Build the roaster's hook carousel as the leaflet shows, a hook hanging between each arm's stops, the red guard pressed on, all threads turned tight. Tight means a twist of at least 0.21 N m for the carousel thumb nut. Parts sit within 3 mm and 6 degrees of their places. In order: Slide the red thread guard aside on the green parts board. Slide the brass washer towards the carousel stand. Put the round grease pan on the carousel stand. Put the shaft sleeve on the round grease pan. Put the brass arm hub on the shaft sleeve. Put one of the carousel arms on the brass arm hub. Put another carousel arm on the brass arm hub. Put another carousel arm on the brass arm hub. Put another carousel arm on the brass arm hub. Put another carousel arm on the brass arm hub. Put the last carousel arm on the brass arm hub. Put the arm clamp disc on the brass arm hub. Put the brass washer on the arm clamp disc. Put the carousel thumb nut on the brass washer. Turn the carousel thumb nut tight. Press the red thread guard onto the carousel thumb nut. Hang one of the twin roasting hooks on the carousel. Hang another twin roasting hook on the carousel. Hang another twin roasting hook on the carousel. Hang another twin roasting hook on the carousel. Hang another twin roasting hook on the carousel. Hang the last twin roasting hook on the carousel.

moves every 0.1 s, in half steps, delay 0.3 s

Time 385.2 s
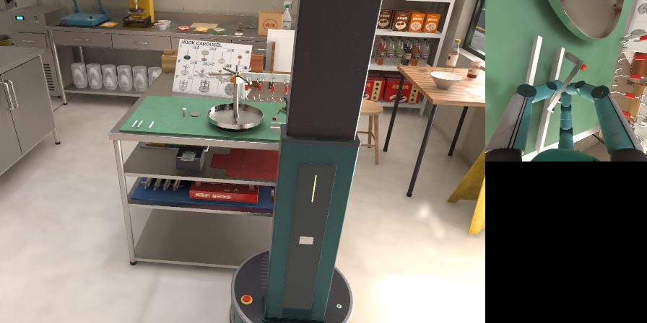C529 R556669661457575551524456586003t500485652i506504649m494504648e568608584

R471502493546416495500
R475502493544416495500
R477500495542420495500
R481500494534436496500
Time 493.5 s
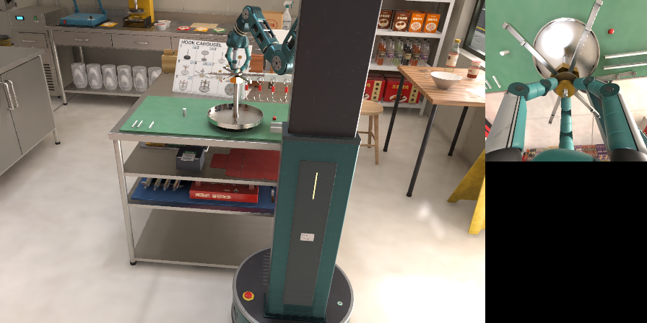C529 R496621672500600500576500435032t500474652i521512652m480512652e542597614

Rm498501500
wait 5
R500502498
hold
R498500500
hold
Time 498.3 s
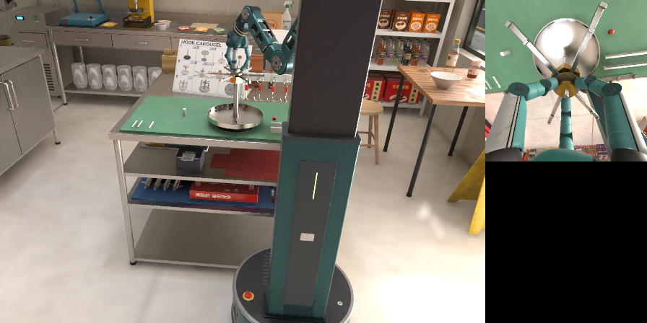C529 R496621672500600500576500434035t500475652i522513652m477513652e542597614

Rt500499500
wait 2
R500500500500482500500i501500500
R502500500500460500500
R502500502500440500500
R500500502500430500500
R500498502500438500500
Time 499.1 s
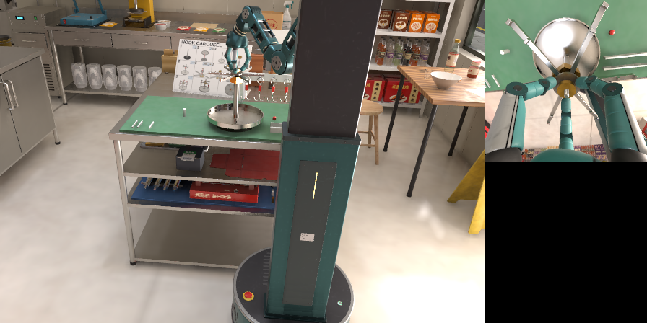C529 R496621672500600500577500436037t500473652i523513652m477513652e542597614

R500500500500454500500t500502500i498499500m502499500
R500500500500474500500t500505500i496498500m504498500
hold
Rt500505500i496498500m504498500
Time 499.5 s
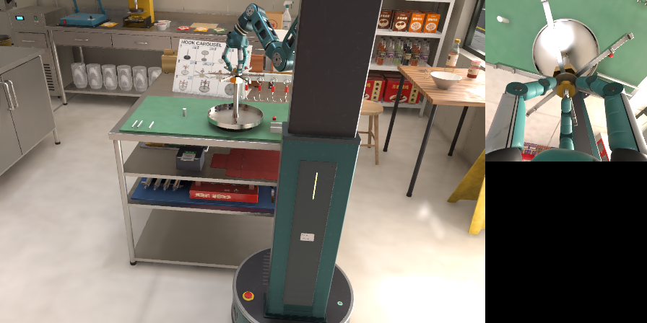C529 R496621672500600500598500480038t500473652i524514652m477513652e543595618

Rt500505500i496498500m500500501
Rt500499500i496498500m499500500
Rt500501500i499500500m502499500
Rt500508497i492495496m511493495
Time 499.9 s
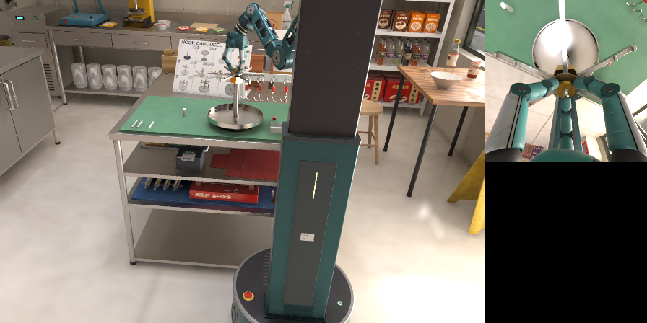C529 R496621672500600501600500492029t500478652i520511652m480512653e543594620

Rt500515494i484491491m518490491
Rt500515493i483490490m518489490
R502500500500504500500i484491491
R502498498500522500500
R502498498500542500500
R502498498500556500500t500515493i482490490m520489489
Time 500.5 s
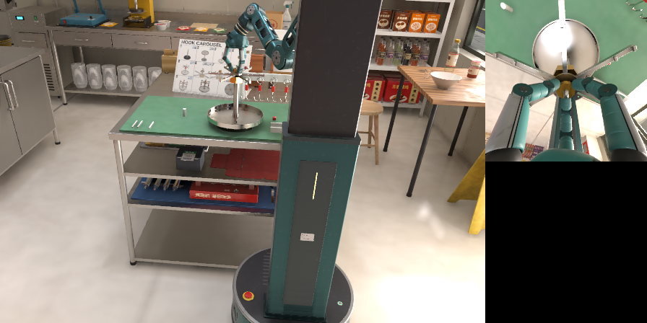C529 R496622673500600501600500492024t500480652i517510652m481511652e543594620

R500498498500564500500t500517492i480489488m523487487
R500498498500562500500t500519490i478487486m525486485
R498498500502552500500t500515493i483490491m518490490
R498500502502532500500t500506498i494497498m506497498
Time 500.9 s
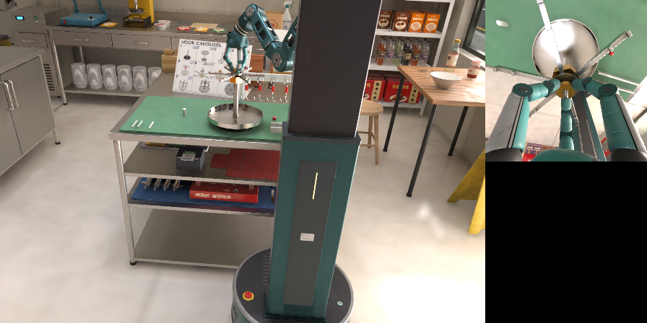C529 R496622673500600500596500471024t500480652i517510651m481511652e543595617

Rt500501500i501500500m499501500
Rt500499500i501500500m498501500
Rt500499499i501501499m498501499
R500500502t500498499i501501499m498501499
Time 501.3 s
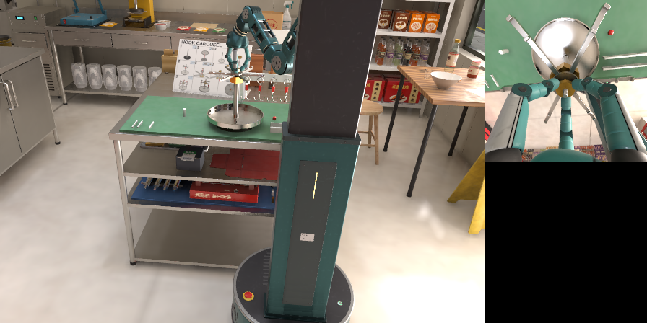C529 R496621672500600500576500435025t500478653i517510652m482510652e542597614

Rt500496500i503502500m497502500
Rt500497500
Rt500498500
Rt500499500i502501500
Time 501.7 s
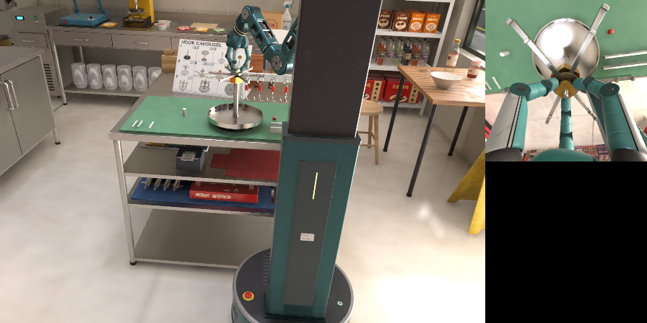C529 R496621672500600500575500434030t500477652i519511652m479512652e542597614

hold
Ri502501501
hold
R500496500
R500472500
R506452501t500502500i497498500m502499500
R536468514496508502500t500505500i495497500m504498500
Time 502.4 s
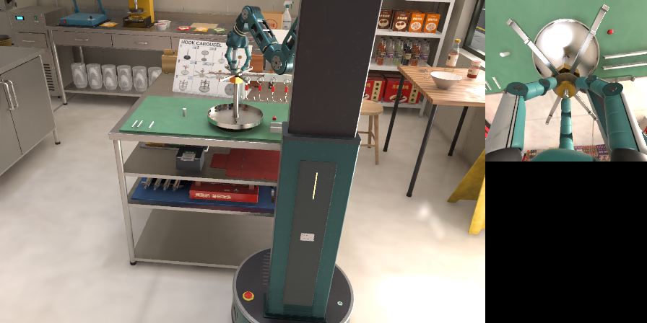C529 R496621672500600500575500434038t500473652i524514652m476514652e542597614

R570498528493516505500t500504500i496498500
R594528544494524505500t500505498i493496497m506496497
R605548556498530502500t500501500i499500500m501499500
R601568555498532500500
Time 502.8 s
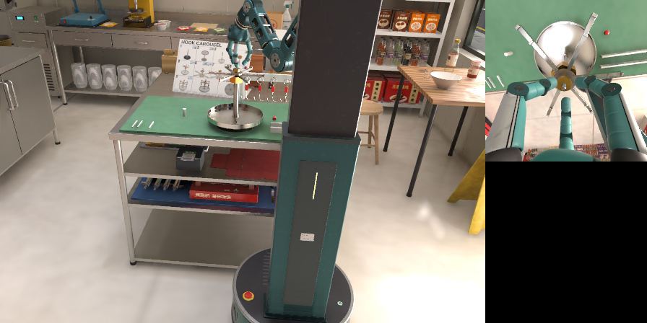C529 R499615674500600500574500432033t500475652i521512653m478513652e542595617

R590584546498528500500
R574602530498520498500
R562616515499512494500
R555622506501508494500
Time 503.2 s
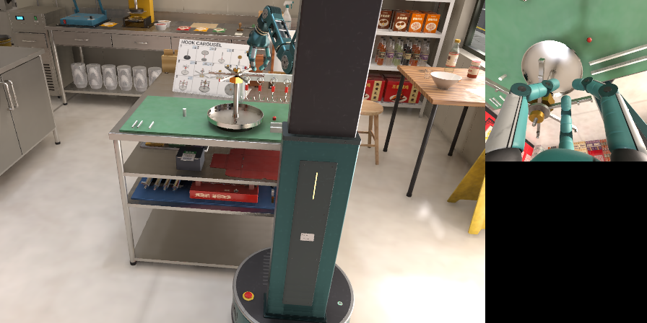C529 R520624684497600496558499419027t500478652i518511652m481511652e553598617

R552624500504508496500
R546622495506506497500
R537616492508506497500
R523592493508504499500
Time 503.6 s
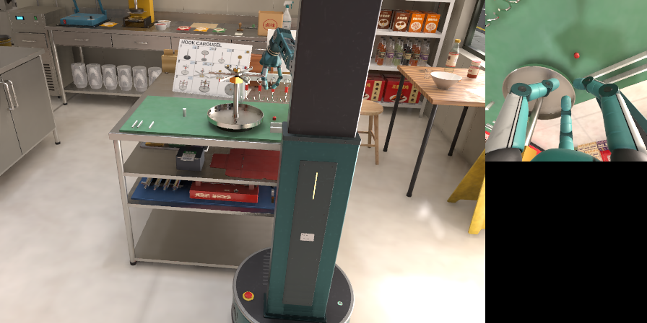C529 R535648689498600495548496413028t500478652i519511653m480511652e559601613

R507566495506502499500
R500534500
hold
R500500500
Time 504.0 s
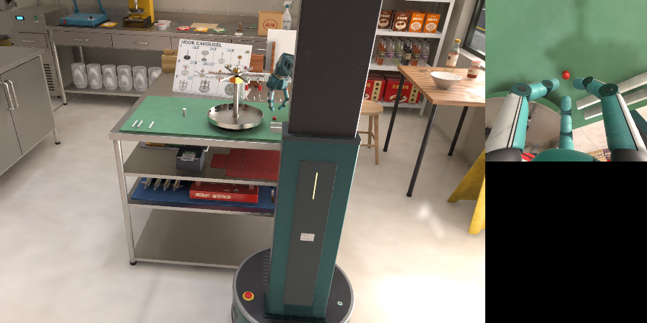C529 R544672687500600498544499410028t500478652i519511653m480511652e562603608

hold
R500502500
R498514500
R498528502
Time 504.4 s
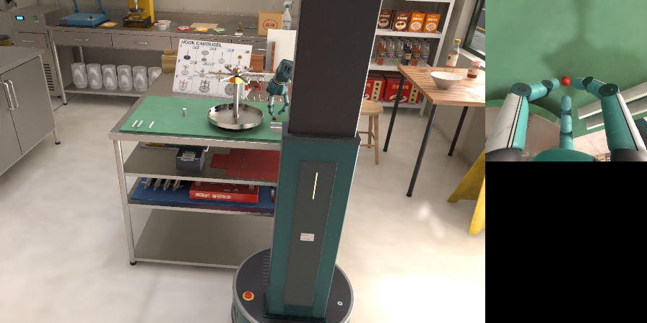C529 R544677688500600500544500410028t500478652i519511653m480511652e562603608

R498532502
R500528500
R500514500
R500504500
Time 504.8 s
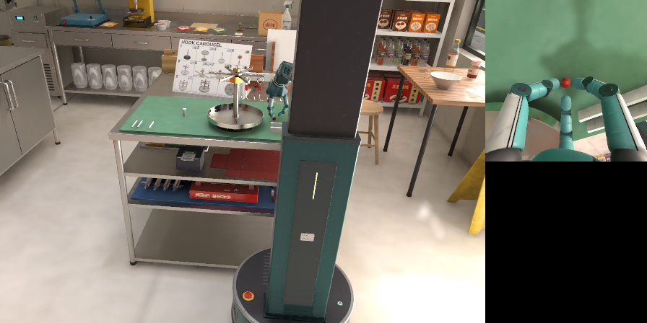C529 R543680688500600500544500410028t500478652i519511653m480511652e562603610

hold
Rt500502500i497498500m502499500
Rt500505500i496497500m504498500
Rm504498500
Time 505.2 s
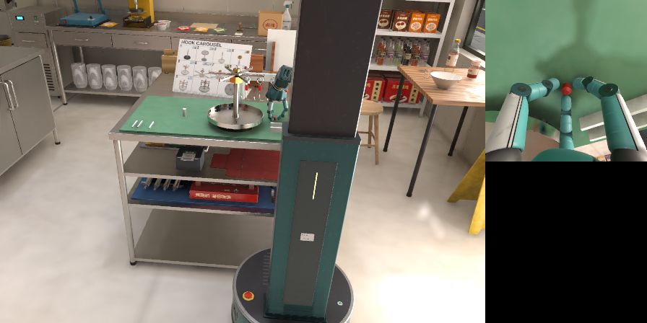C529 R543683688500600500544500410028t500478652i519511653m480511652e561602611

Rt500501500i498499499m501499500
Rt500504498i493496497m506497497
Rt500501500i499500500m502499500
Rt500502499i497498499m503498499
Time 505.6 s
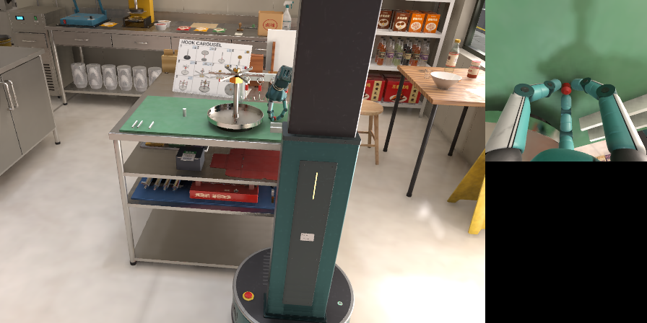C529 R543684688500600500544500410022t500481652i516509653m483510652e561602611

Rt500506497i492496496m508495496
Rt500511495i486492492m514492492
Rt500511495i487492492m514492492
R500498500
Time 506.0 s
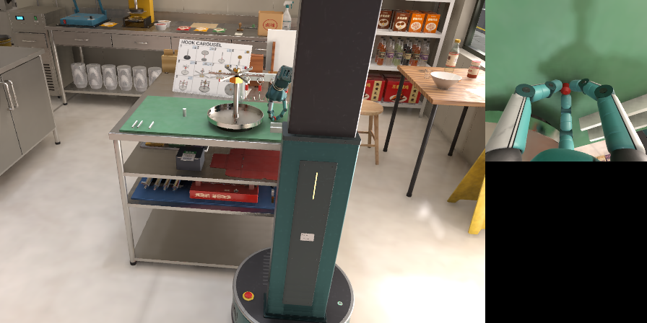C529 R543684688500600500544500410016t500484652i513508652m485508652e561602611

R500488500
R500480500
R500474500
R500476500
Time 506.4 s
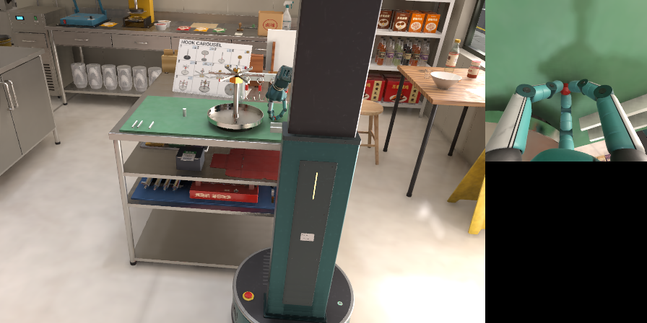C529 R543684688500600500544500410012t500485651i511507651m487507651e561602611

R500486500
hold
hold
R490470503496496502500
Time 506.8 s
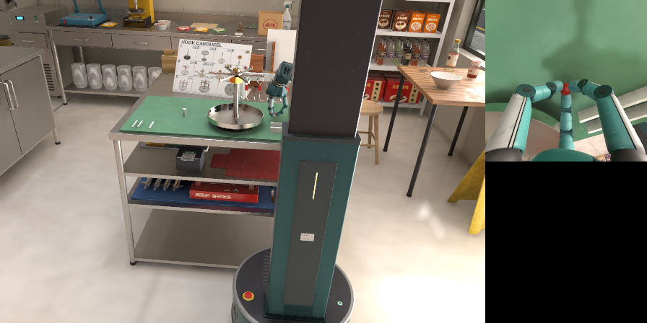C529 R543679688500600500544500410012t500485651i511506651m487507651e562603609

R479436506495494507500
R467408508495490511500
R462392504493486511500
R460382503495484511500
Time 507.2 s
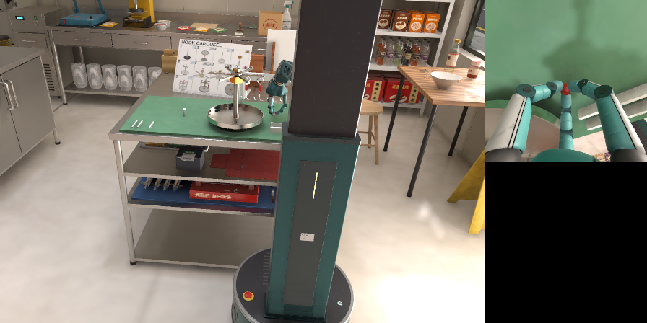C529 R543676688499600499545499411012t500485651i511506651m487507651e562603609

R458382501497482510500
R455384493501478508500
R450386488503474506500
R437398477504466502500
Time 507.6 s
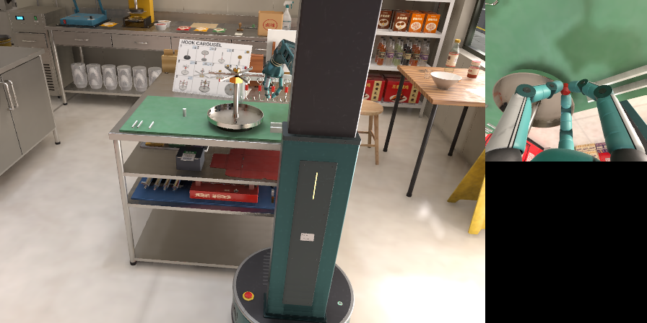C529 R535653689492600496553501415012t500485651i511506651m487507651e561602612

R420410469506458497500
R409422460506450495500
R406432454505446493500
R410444452507448491500
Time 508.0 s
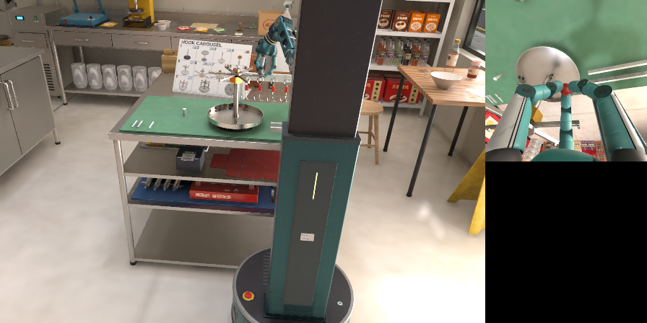C529 R524629686489599496569505427012t500485651i511506651m487507651e557599617

R421458457507452491500
R446484470505466491500
R474506483503480492500
R491510493
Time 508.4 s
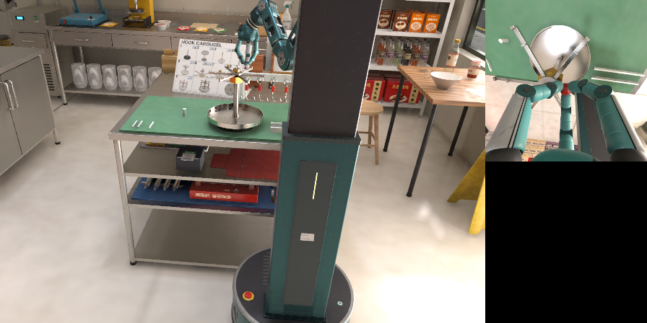C529 R504614677496600499591503459012t500485651i511506651m487507651e546594621

R500504500500498500500
hold
hold
R500504500498500500500t500512494i485491491m515491491
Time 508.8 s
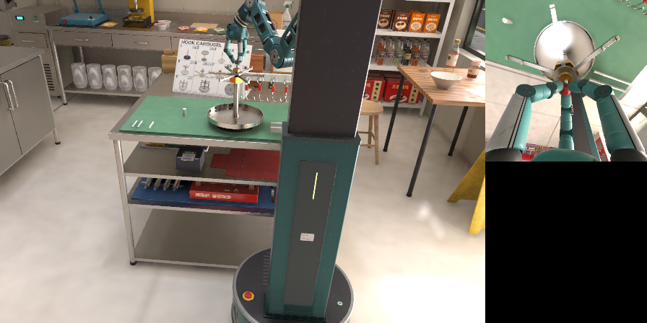C529 R496613672502600502597499476012t500485651i511506651m487507651e541593620

R500508500t500519490i477487484m523486484
R500508502t500519489i476486483m524486483
R500508502t500519489
R500508500i477487483
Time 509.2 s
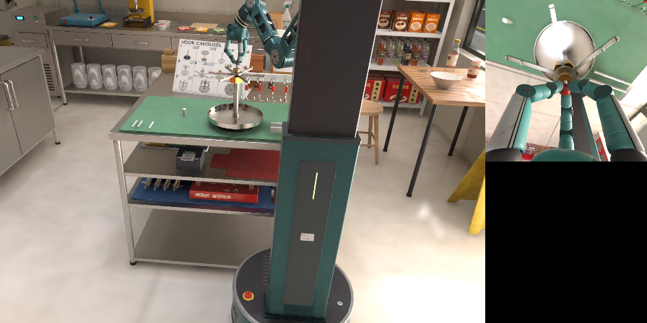C529 R497614672501600501597499476011t500486651i511506651m487507651e541593620

R500508500m524486483
R500506500
hold
hold
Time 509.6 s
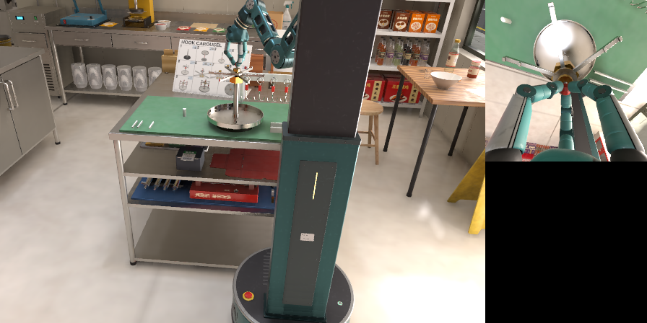C529 R496616672501600501597499476010t500486651i511506650m488507651e542593620

hold
R500504500
R500506500
R500508500
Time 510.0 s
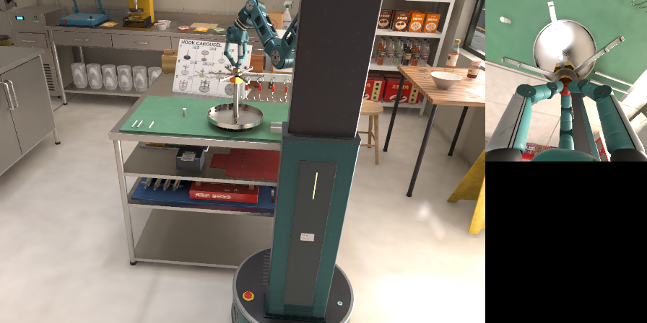C529 R496616672501600501597499476010t500486651i511506650m488507651e542593620

R502512500
R502514500
R500516500
R502516500
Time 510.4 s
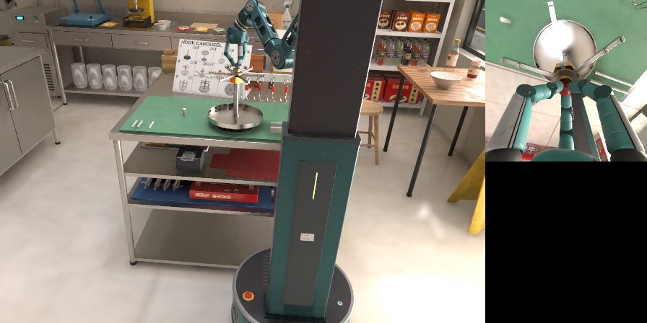C529 R496617672501600501597499476010t500486651i511506650m488507651e542594620

hold
hold
R502508500t500515492i482489488m519488488
R502502500t500513494i485491491m515490491
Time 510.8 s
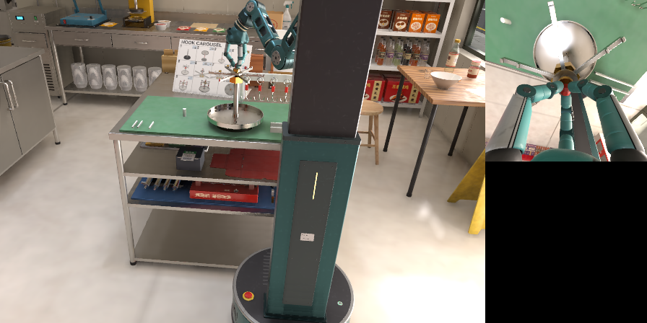C529 R496617672501600502597500476010t500486651i511506650m488507650e542594619

R500496500t500511494i487493492m513491492
R502492500t500510495i489494493m511492493
R502492500t500509496i490494494m510493494
Rt500508496i491495495m509494495
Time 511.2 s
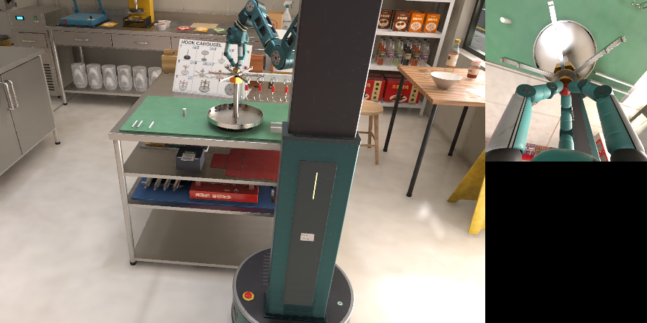C529 R496617672501600501597499476011t500486651i511506650m487507651e542594619

Ri492495495m509494495
Rt500508496m508494495
Rt500506498i494496497m506495497
Rt500502499i498499499m502498499
Rt500499500i501500500m499500500
hold
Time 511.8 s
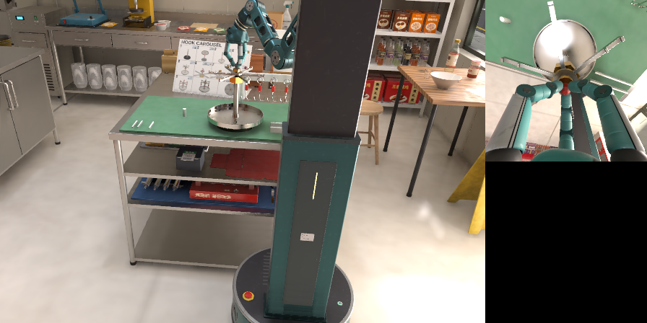C529 R496617672501600501597499476012t500485651i511507651m487508651e542594620

Rt500498499i501501499m499501499
Ri502501500m498501500
Rt500496500i504502500m497502500
Ri505503500
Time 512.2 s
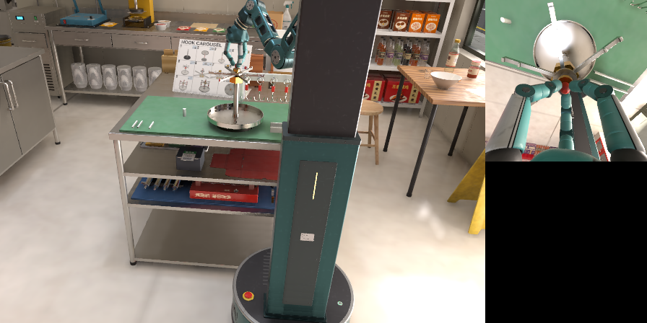C529 R497616672501600501597499476015t500483652i512507651m485508652e542593620

Rt500497501i505503501m497502501
Rt500498501
R500496500
R502478502500496500500t500499500i502501501m498501500
R507462509502492502500t500498500i503502501m497501500
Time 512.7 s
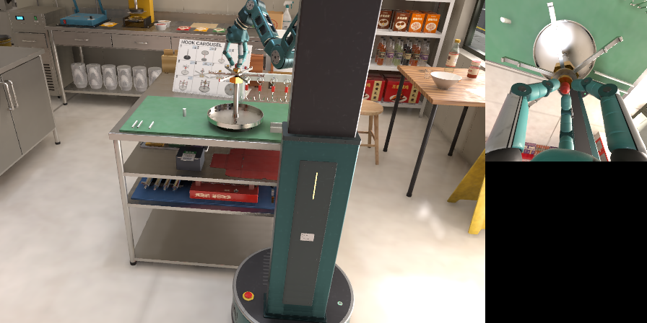C529 R497616672501600501597499476024t500479652i517510651m482510652e542593620

R525474541508484503500t500498500
R545498573515480506500t500497500m498501500
R559516598519482508500t500494500i505503500m495503500
R565526609523490509500t500497500i502501500m498501500
